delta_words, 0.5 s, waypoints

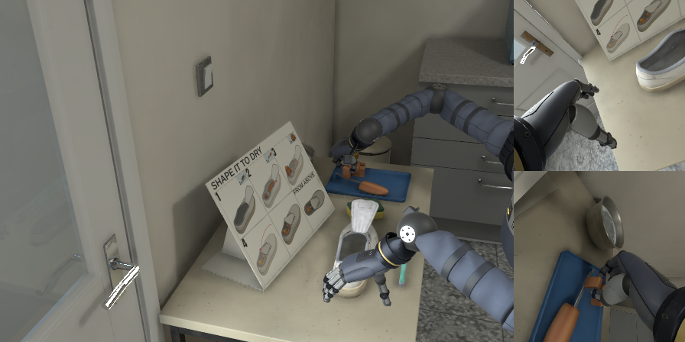R 255 848 1592, 26 91 32, -78 0 62, 11, tips 15 29 124, 15 64 125, 6 45 63, -10 43 56, -22 41 51. L 182 794 921, 1 100 2, 94 0 -34, 96, tips 15 13 123, 21 -106 124, 4 -106 125, -13 -107 122, -28 -105 102. Camera 905, -2 47 88, 100 4 0

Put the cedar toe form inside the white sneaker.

R left 14 up 49 near 23 ccw 6 tipleft 1 close 11t502521493i503480493m500500500r500500500l500500500 L right 0t500499500i500501500m500501500r500501500l501501501
